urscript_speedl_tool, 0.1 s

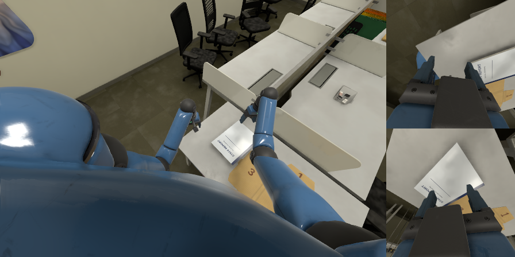R 349 705 432, -11 99 -5, 98 11 15, 76. L -3 722 397, 10 99 5, 98 -10 15, 76. Base. Camera 899, 0 88 47, 100 0 0

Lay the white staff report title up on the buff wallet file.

speedl(in_tool([-0.003, 0.055, 0.032, 0.10, -0.02, -0.51]), a=5) # right
rq_move(49) # right
speedl(in_tool([-0.161, 0.171, 0.034, -0.10, 0.07, -0.50]), a=5) # left
rq_move(49) # left
set_base([0.000, 0.000, 0.00])
